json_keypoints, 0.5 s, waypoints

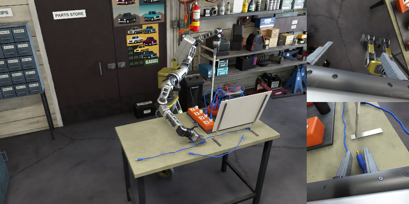R 453 -545 50, 63 59 -51, 68 -73 0, 27. L 325 360 452, 0 0 -100, 0 -100 0, 110. Base. Camera 800 -2093 1151, -39 80 -45, 91 42 -4
{"right": {"points": [377.6, -615.4, 111.4, 436.8, -527.8, 49.9, 469.2, -562.4, 50.1]}, "left": {"points": [325.2, 359.8, 571.9, 325.3, 294.8, 451.9, 325.2, 424.8, 451.8]}, "base": [0.0, 0.0, 0.000]}

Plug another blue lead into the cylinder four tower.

{"right": {"points": [379.4, -615.7, 77.8, 438.1, -527.9, 16.1, 470.5, -562.4, 16.0]}, "left": {"points": [325.5, 359.6, 572.0, 325.6, 294.6, 452.0, 325.5, 424.6, 452.0]}, "base": [-0.2, 0.0, 0.000]}
